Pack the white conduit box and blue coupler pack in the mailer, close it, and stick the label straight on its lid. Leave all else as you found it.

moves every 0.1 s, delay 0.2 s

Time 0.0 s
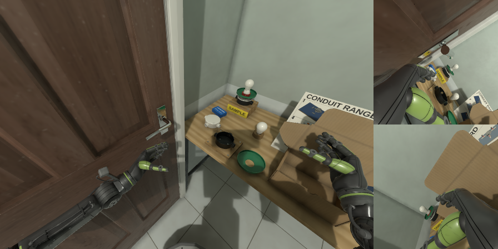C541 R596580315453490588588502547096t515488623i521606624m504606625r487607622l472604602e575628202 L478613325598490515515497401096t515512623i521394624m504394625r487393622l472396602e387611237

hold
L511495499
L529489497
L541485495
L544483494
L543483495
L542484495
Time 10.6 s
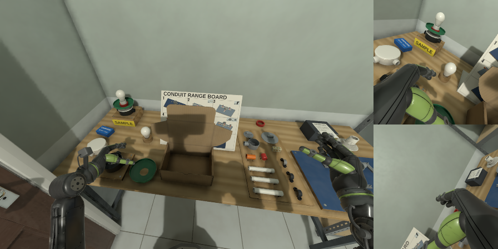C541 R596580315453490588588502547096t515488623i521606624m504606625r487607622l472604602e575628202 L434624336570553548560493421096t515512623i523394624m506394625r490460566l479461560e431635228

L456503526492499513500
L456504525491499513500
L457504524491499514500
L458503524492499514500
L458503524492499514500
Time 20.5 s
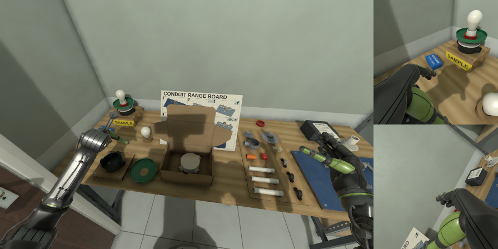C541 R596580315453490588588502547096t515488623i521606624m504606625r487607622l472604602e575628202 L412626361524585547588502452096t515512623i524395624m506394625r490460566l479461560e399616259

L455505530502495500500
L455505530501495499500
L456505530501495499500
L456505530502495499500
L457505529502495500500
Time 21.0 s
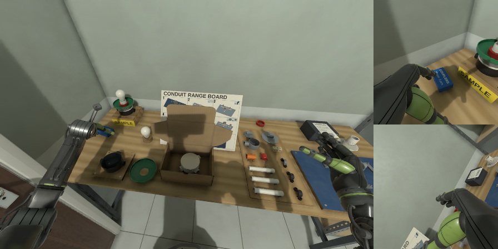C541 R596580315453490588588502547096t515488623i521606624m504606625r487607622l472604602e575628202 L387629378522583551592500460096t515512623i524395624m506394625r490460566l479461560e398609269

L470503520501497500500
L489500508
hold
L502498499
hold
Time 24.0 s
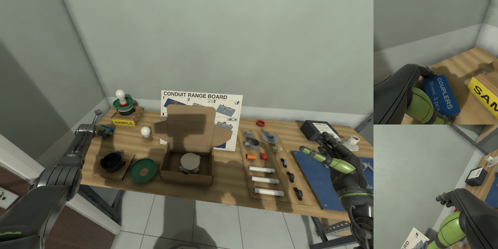C541 R596580315453490588588502547096t515488623i521606624m504606625r487607622l472604602e575628201 L371650396520582554594500465086t515503625i524402626m507402625r490460559l479460554e408598289

L528476476500503500500t501489501m499505500r500499499l500499498
L538482473500505500500
L544486471500505499500
L545487470500505499500r499499499
L545487470500506500500
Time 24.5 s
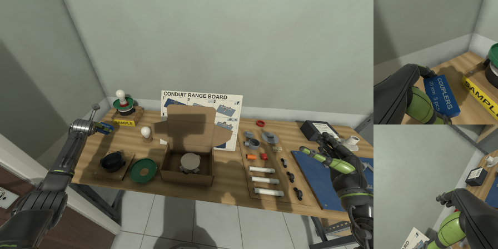C541 R596580315453490588588502547096t515488623i521606624m504606625r487607622l472604602e575628201 L380637387521582553593501463085t515503625i524402626m506402625r490459557l478459552e401608275

L545487470500506500500e497510479
L546487470500505500500e498509482
L545487470500505499500
L545488470500506499500
L545488470499506500500
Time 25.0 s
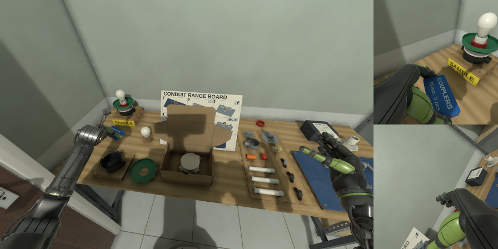C541 R596580315453490588588502547096t515488623i521606624m504606625r487607622l472604602e575629201 L403630371526582551589501454085t515503625i524402626m506402625r490458556l478458551e400615262

L545487470499505500500
L545487471500505499500e509507496
L546489472500506500500e510507499
L547490474500506500500e515508503
L548493478500506499500e519508506
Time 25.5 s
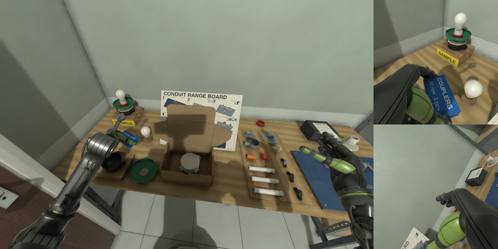C541 R596580315453490588588502547096t515488623i521606624m504606625r487607622l472604602e575628202 L430622354531582548584500446085t515503625i524402626m506402625r490458556l478458551e404620257

L549496483500506499500e522508508
L551500487499507500500e525508510
L552502490500508500500e528508511
L553503492500508500500e529507510
L553506493500507500500e530506510
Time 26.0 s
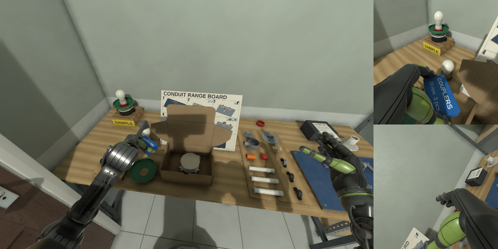C541 R596580315453490588588502547096t515488623i521606624m504606625r487607622l472604602e575628202 L457620343536582544577500436085t515503625i524402626m506402625r490458556l478458551e414624261

L553506494500508500500e531504509
L553506494500508499500e531504508
L553505494500508499500e532502508
L552506494500507500500e531501507
L536503496500505500500
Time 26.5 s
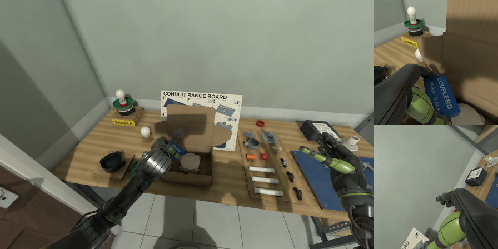C541 R596580315453490588588502547096t515488623i521606624m504606625r487607622l472604602e575628202 L486623339542582539567500426085t515503625i524402626m506402625r490458556l478458551e430627266

L514500498
hold
hold
hold
Lt500490501m500504500r500499500
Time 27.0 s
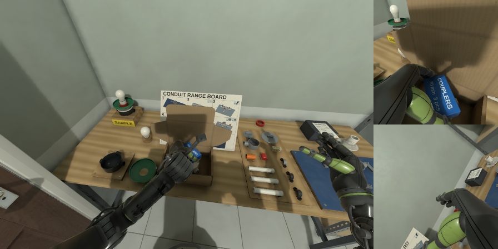C541 R596580315453490588588502547096t515488623i521606624m504606625r487607622l472604602e574628202 L501624337545582536562501421085t515503625i524403626m506402625r490458556l478458551e440628268

L499500500
L498500500
hold
hold
L499513500
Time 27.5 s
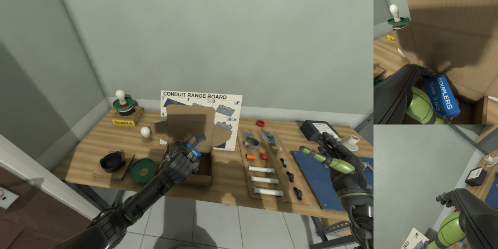C541 R596580315453490588588502547096t515488623i521606624m504606625r487607622l472604602e575628202 L501625337545582536562500421085t515503624i524403626m506402625r490457556l478458551e439628268

L499527500
L499530500
L499525500
L499520500e493502494
L499514500t500493501i499505501m500503500
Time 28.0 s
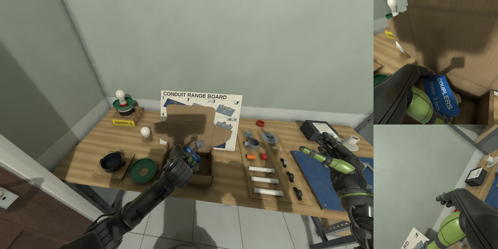C541 R596580315453490588588502547096t515488623i521606624m504606625r487607622l472604602e575628202 L501634337545582536562500421085t515503624i524403626m506402625r490457556l478458551e437630263

L499506500t500498500i500502500m500501500
Lt500501500i500499500m500499500
L499499499t500503500i500498500m500497500
Lt500504500i500495500m500495500
Lt500506499i500495499m500494500r500502503l500501504
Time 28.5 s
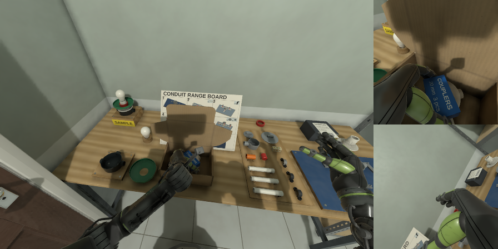C541 R596580315453490588588502547096t515488623i521606624m504606625r487607622l472604602e575628202 L501640337545582536562500421088t515504624i523402625m506402625r490457556l478458551e435630261

Lt500504499m500496500r500503504l500501503
Lr500502506l501502506
Ll500501503
Li500496499l500500503
Li501495498r500500502l500500502
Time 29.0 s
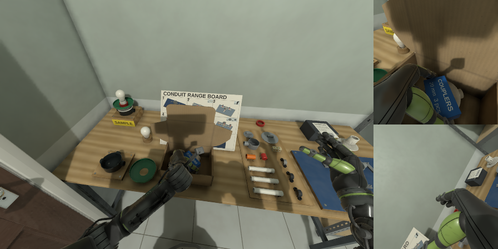C541 R596580315453490588588502547096t515488623i521606624m504606625r487607622l472604602e575628202 L501640337545582536562500421096t515511623i523399626m506395625r490460560l478460555e435630261

Lr500500502
Li500498499r500500502
L499497500r500500502l501500501
L499484500i500497499
L499469500t500491501i500502499m500506500
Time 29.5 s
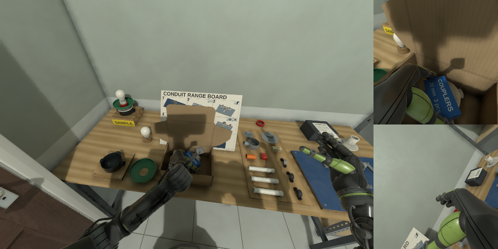C541 R596580315453490588588502547096t515488623i521606624m504606625r487607622l472604602e575628202 L501640337545582536562500421096t515511623i524399626m506395625r490460565l478461558e435630261

L498461499t500484501i500508499m500512500
L493461499500501499500t500485501i500509500m500512500e503492517
L479469501501505497500t500488500i500511500m500512500
L465480501503509494500t500494500i500505500m500505500
L456485501504510492500i500503500m500505500
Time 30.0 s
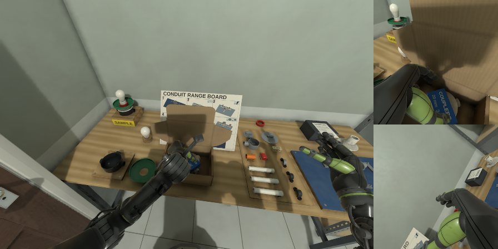C541 R596580315453490588588502547096t515488623i521606624m504606625r487607622l472604602e574629202 L499623337546581535561500420073t515496624i523408626m506407625r490460566l479461559e438628267

L454486500504510492500i500504500m500504500
L455487500504511492500t500496500i500501500m500502500e444487480
L459488501503510493500t500499500i500503500m500502500e446483480
L475491500502506496500t500497500i500501500m500502500
L492496500t500502500m500501500
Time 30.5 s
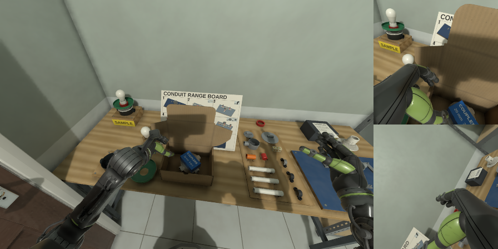C541 R596580315453490588588502547096t515488623i521606624m504606625r487607622l472604602e575628202 L477615338563572530544498410060t515489624i523414626m506414625r490460566l479461559e413624259

hold
Lt500502500
hold
hold
B496500498
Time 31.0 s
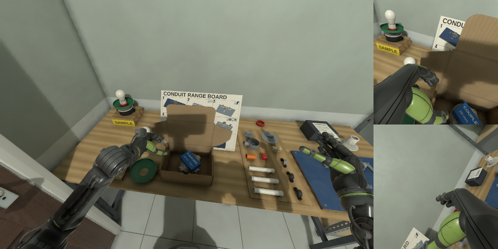C541 R596580315453490588588502547096t515488623i521606624m504606625r487607622l472604602e575628202 L473614338566570528541498409060t515491624i523415626m506416625r490460566l479461559e405621256

B484501492
B469503484
B459504479
B457504479
B465503483
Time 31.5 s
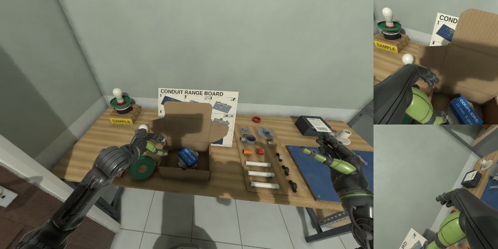C542 R596581314453490588588503547096t515488623i521606624m504606625r487607622l472604602e575628201 L473614336566570528541498409060t515491624i523415626m506415625r490460566l479461559e404621255

B481502490
hold
L500504510
hold
hold
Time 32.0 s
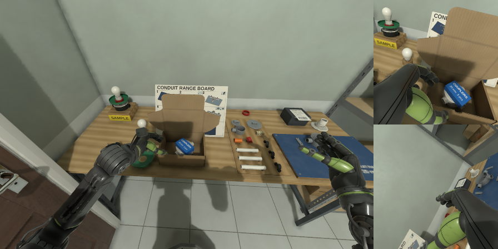C541 R596580316453490588588502547096t515488623i521606624m504606625r487607622l472604602e575629204 L473614340566570529541498409060t515491624i523415626m506415625r490460566l479461559e405621258

hold
hold
hold
hold
hold
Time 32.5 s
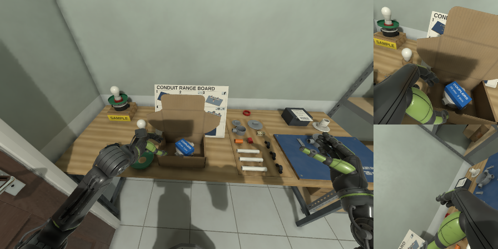C541 R596580315453490588588502547096t515488623i521606624m504606625r487607622l472604602e575628202 L473614338566570529541498409060t515491624i523415626m506415625r490460566l479461559e405621257

hold
hold
R498496500501499502500
R495493501503497506500
R491490503505494510500e504499502
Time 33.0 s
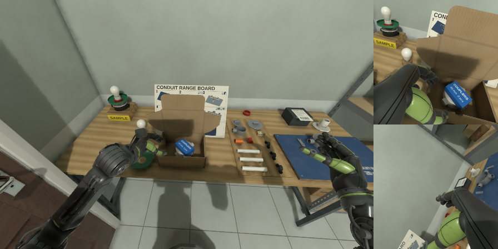C541 R596580315453490588588503547096t515488623i521606624m504606625r487607622l472604602e575628202 L473614338566570529541498409060t515491624i523415626m506415625r490460566l479461559e405621256

R489486504507492514500e507499503
R487482504509490518500e509499505
R485480504509487523500e509500507
R484477504510485527500e510499509
R484474503510483530500e512499510
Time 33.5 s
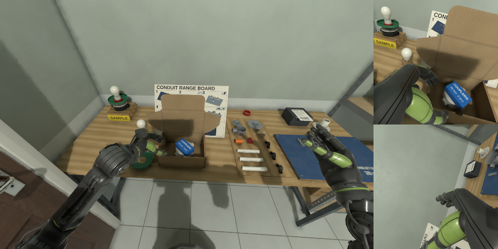C541 R590572316446467578577517561096t515488623i521606624m504606625r487607622l472604602e577628204 L473614338566570528541498409060t515491624i523415626m506415625r490460566l479461559e405621256

R485473502509480534500e513498511
R486473502508477538500e514497512
R488474502507474541500e516496512
R490476503505472543500e517496513
R492478505502470546500e517495515
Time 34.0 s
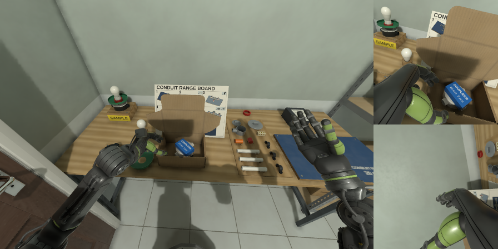C541 R582557317459424550529541587096t515488623i521606624m504606625r487607622l472604602e583628210 L473614338566570529541498409060t515491624i523415626m506415625r490460566l479461559e405621256

R494482507500468548500e518494515
R496486510497466550500e518493515
R496491513494464551500e518492516
R495495516491463551500
R494502519488463552500
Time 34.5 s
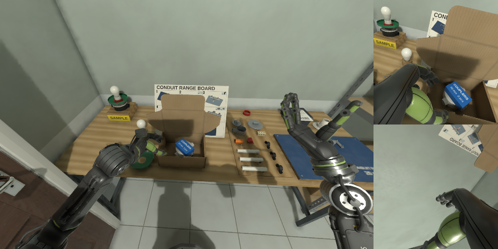C541 R581547321513410541442526577096t515488623i521606624m504606625r487607622l472604602e593625218 L473614338566570529541498409060t515491624i523415626m506415625r490460566l479461559e405621256

R492507522485463552500
R488512523483464552500
R485517523480466552500e518487514
R483521522478468552500e520484513
R482524519476471551500
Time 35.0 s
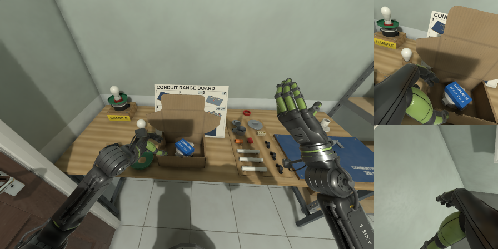C541 R578552334541459582412458523096t515488623i521606624m504606625r487607622l472604602e601620226 L473614338566570529541498409060t515491624i523415626m506415625r490460566l479461559e405621256

R481526516474474549500
R480528513473477548500e516484510
R480530510472481546500e517482510
R482530507471485544500e515483509
R483530504470488541500e513484508
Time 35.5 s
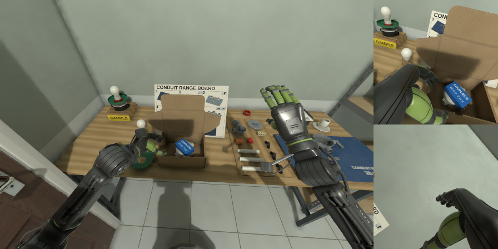C541 R567569345500527596470408526096t515488623i521606624m504606625r487607622l472604602e610612233 L473614338566570528541498409060t515491624i523415626m506415625r490460566l479461559e405621256

R485528501471492538500e512484507
R488528498472495535500e511485505
R490527496473498532500e510485504
R492524495474500528500e509486504
R494522494476502524500e508487504
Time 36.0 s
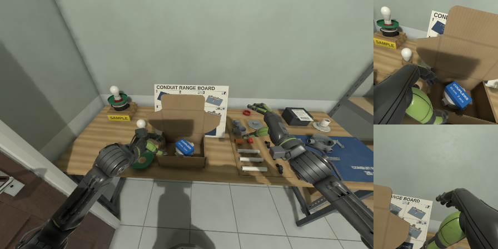C541 R557587345453555568524434571096t515488623i521606624m504606625r487607622l472604602e617604237 L473614338566570528541498409060t515491624i523415626m506415625r490460566l479461559e405621256

R495520494478503521500e507489503
R496517494481503518500e506490503
R498514494484503514500e505492502
R499511494487503511500e504493501
R499508495490503508500e503494501
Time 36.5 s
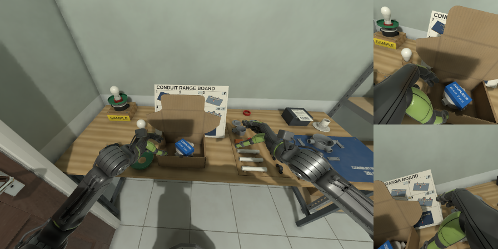C541 R554599342431555548546482587096t515488623i521606624m504606625r487607622l472604602e621598239 L473614338566570528541498409060t515491624i523415626m506415625r490460566l479461559e405621256

R499505496493502505500e502497501
R499502497496501503500e501499501
hold
R499499499
hold
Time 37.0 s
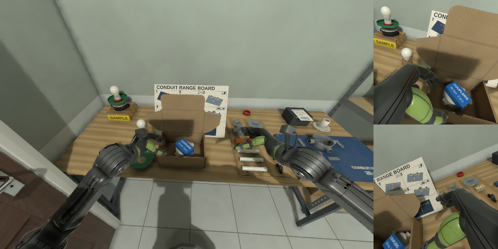C541 R553603340427553543551500586096t515488623i521606624m504606625r487607622l472604602e622595239 L473614338566570528541498409060t515491624i523415626m506415625r490460566l479461559e405621256

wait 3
R499498498
hold
hold
R495497521500498499500t500502501i500498501m500498500r500498500l500498501 L493479507501501499500t500498500i501501500m500502500
R490495542499495498500t500512501i500488501m500488500r500488500l500491505 L487460515501502498500t500488500i501511500m500512500
R487494552499494498500t500511501m500488500r500488500 L484452519501502497500i500511500m500512500
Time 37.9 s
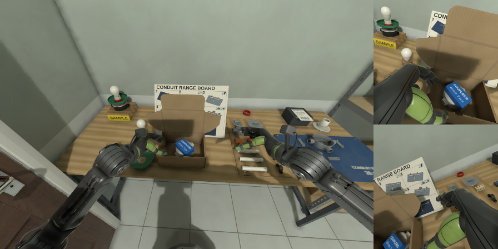C541 R553602340427553543550500586096t515488623i521606624m504606625r487607622l472604602e622595239 L473614338566570528541498409060t515491624i523415626m506415625r490460566l479461559e405621256

R488495552499494498500t500513500i500488500m500488500r500489500l501493503 L483453519501502497500t500489500i500511500m500511500
R488495550500494498500t500511500i500489500m500488500r500488500l501489503 L482456518502503497500t500497499i500502499m500502499
R489494545500495498500t500513500i500488500m500488500r500488500l500488502 L480461519502503497500t500498500i500503500m500502500
R492495527500497498500t500514500i500489500m500488500r500488500l499489500 L473474523502502497500t500499500i500503500m500502500
R497497509t500512500i500489500m500488500r500488500l499493499 L467488528502502497500t501494499i499505499m500504499r500500498l500500499
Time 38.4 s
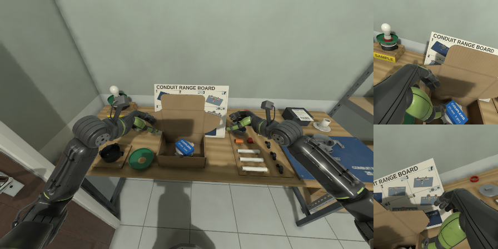C541 R548601365424556534541500591070t515504624i521589626m504590625r488591622l473590609e612598263 L465591347570566527537498407035t515478624i524428626m506429625r490460566l479461559e401611270

Rt500510500i500489500m500488500r500488500l500491499 L468505530502502497500t500498500i500501500m500501500r500500501l500500501
Rt500503500i500495500m500495500r500495500l500495500 L472517530502502497500t500501500r500500501
Rt500502500i500496500m500496500r500496500l500495500 L477529530501502498500t500502501
Rt500499500i500499500m500499500 L482536531501502498500m500499500
Rt500505499i500496499m500498499l500499500 L484540530502502497500
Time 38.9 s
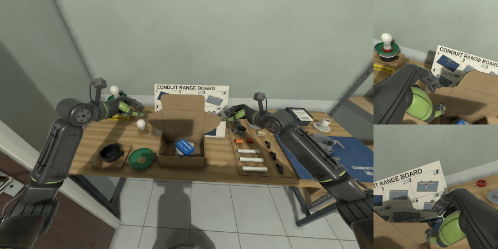C541 R546600372425558532539500592036t515521624i521572626m504572625r488572622l472574609e608597270 L450588363575561526533499406030t515475624i524430625m506431625r490460566l478461560e398607272

Rt500503500i500499500m500499500 L485537527502501497500
Rt500505499i500497499m500498499 L491523516
Rt500499500i500501500m500501500 L498507505
Rt500499500m500501500
Rm500501501
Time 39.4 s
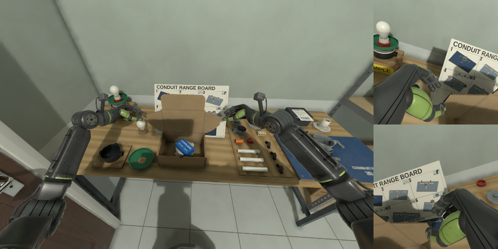C541 R546600372425558532539500592031t515524624i521569625m504570625r488571622l472573609e608597269 L442605377578557524530499405032t515476625i524430626m506430625r490460566l478461560e401609272

hold
hold
L501499498
R501499499
R501499499 L501498498
hold
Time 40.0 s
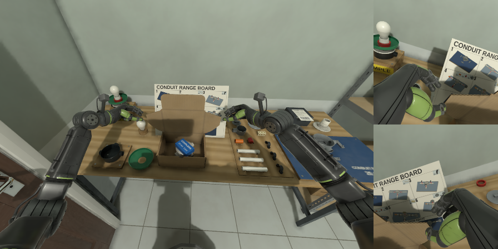C541 R546600372425558532539500592032t515523624i521570625m504571626r488571622l472573609e608597270 L442606377578557525530500405032t515476625i524430626m506430625r490460566l478461560e401610272

hold
hold
R492501501t500501500m500499499r500496500l500496500 L510506500t500496499i500502500
R484504503t500507499i500497500m500497499 L520513500500501500500t500490498i499505499m500503499r500500498l501500498
R478510502t500501500i500500501m500499500e487507508 L525517498t500496499i500502499m500501500r500500499l501500500
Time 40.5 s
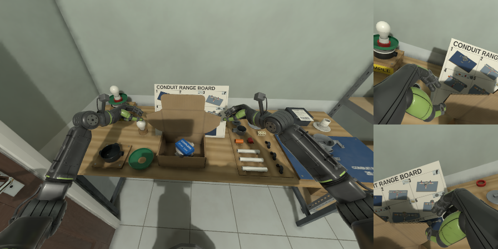C541 R546600373425558532539500592032t515523624i521570625m504571626r488571622l472573609e608597269 L442606377578557525530500405032t515476625i524430626m506430625r490460566l478461560e401610272

R477514499t500508499i500496500m500498500e487509505 L523516497t500492498i500504499m500504499r500500498l500500498
R485510498t500500501i500498500m500497501e491507503 L515510497t500502500i500500501m500500501r500500501l500500501
Rt500505499i500496499m500498500 Lt500495499i500503500m500503499r500500499l500500499
Rt500497501i500499500m499500500 L501499498t500505502i500499501m500501501r500500501l500500501
Rt500503501i500496500m500495500r500495500l500495500 Lt500499501i500501500m500502500
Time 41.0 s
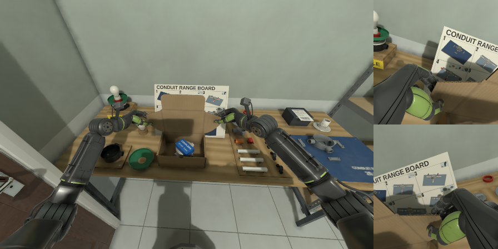C541 R536605373425558532539500592023t515529624i521567625m504567625r488567622l472569609e602601272 L453614377578557524529500404021t515469623i523434625m506432625r490460565l479461559e407614271

Rt500502501 Lt500500501i500504500m500503501
Rt500504500i500496500m500495500r500494500l500495500 Lt500496500i500505500m500504500
Rt500505500i500495500m500494500r500494500l500495500 Lt500497500i500505500m500504500
Rt500505500m500495500r500494500l500495500 Lt500497500i500505500m500505500
Rt500505500i500495500m500494500r500494500l501495500 Lt500497500i500505500m500505500
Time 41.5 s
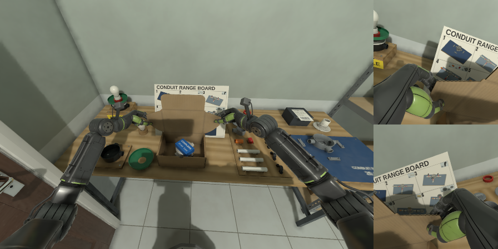C541 R536605374425558532539500592015t515532625i521562625m504562625r488561622l472563609e602601272 L453614376578557524529500404015t515467624i524439625m506437625r490460566l478461559e407614271

Rt500505500i500495500m500494500r500500499l501495500 Lt500497500i500505500m500505500
Rt500500499i500495500m500494500l500495500 Lt500497500i500505500m500505500
Ri500495500m500495500l500495500 Lt499502500i500506500m500505500
Rt500505499i500499500m500498499l500494500 Lt500499499i500502499m500501499
Rt501515496i500496498m500498498 Lt501491497i499504497m500503497r500500498l501500499
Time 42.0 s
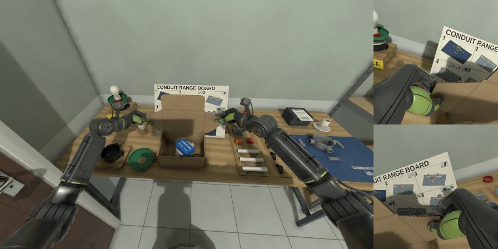C541 R536605374425558532539500592004t515535625i521554626m504554626r487558621l472555609e602601272 L453614376578557524529500404003t516463624i524446626m506444626r490460566l478461559e407614271

Rt502522493i499493496m501496497r500499500 Lt502483494i498505496m499506496r500500497l501500497
R500499498500502500500t502521492i499492496m501493496r500498499 L500499498500499500500t502483494i498507497m499508497
R499500491500508501500m501492496r500497499 L501499491501492499500t501485494i498508497m499508496r500500497l501500497
R497500484501514502500t502518493 L502499483501486499500r500500497
R495499481501517502500m500492496 L504499479501483498500l500500498
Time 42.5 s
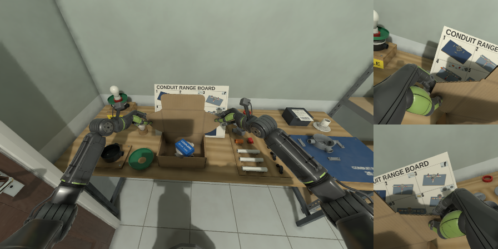C541 R536605373425557534541500591000t515539624i520552624m504554626r487559621l472550609e602601272 L453614376578557525531500405000t515460623i523448624m506445625r490460563l479461557e407614271

R493499482501518502500r501497499 L507499480501482498500i498508497r500500497l500500498
R490499483501519502500 L510500482501482498500
R487500484502519503500 L512500483501482498500m500509496r500499497l500499498
R485500485502518503500e469519500 L515500484501483498500
R484500486501517502500 L516500485501483498500e539515487
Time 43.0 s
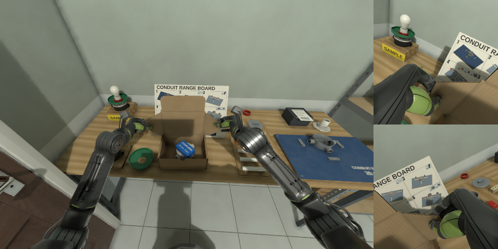C541 R534605365439554557568499573000t515540624i520553625m504554626r488557621l472550609e594612267 L454614368567555551560500420000t514459622i523448625m506445624r490460559l479460554e416625260

R482500487502516502500 L519500486501484498500t502487495i498510496r500499499l500499498e532510490
R481500489502514502500 L520500487502487498500e524507493
R480499491502512502500i500490496r500501501 L521500489502489499500e519504496
R479499493502511501500 L522500491502489499500t502486495m499506498r499499499e517502500
R477499495503509501500i500489495m501496498 L523500494502491499500e513500503
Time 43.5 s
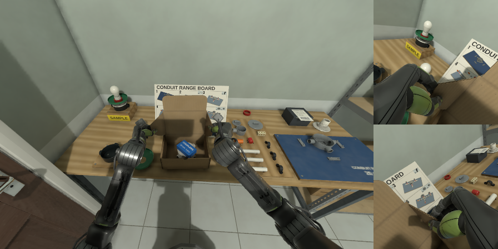C541 R526605360457550575587500550000t516540624i520554625m504552624r488556620l472550609e577621268 L461614361550551570581500441000t515460623i523447625m506447623r490458557l478459551e433632253

R478500497503506501500 L522501497502494499500t501484494m500503499r499499499e508499506
R481502497503502501500t499517493r500499500 L520502498503498499500i498509496m500502499e503499504
R484503496504500500500i499489496m500494498 L517504497504501499500e499500499
R486506492506498500500 L514507494506502500500e496502491
R488510488508497500500 L512511492507503500500t497483493
